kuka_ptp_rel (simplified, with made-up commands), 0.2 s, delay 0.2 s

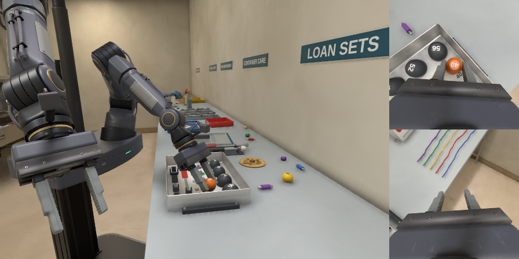R joints -10 26 -47 101 35 14 139, 533 -469 172, 57 -23 -79, -38 -93 0, 51. L joints -60 77 -49 83 63 16 152, 599 -95 51, 57 -15 -81, -25 -97 0, 38. Torso joints 526. Base. Camera 807 -670 366, -39 89 -24, 92 39 -3

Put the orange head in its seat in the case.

L: PTP_REL {A1 0.05, A2 0.04, A3 0.09, A4 -0.01, A5 0.05, A6 -0.09, A7 -0.06}
L: GRIP(28.8)
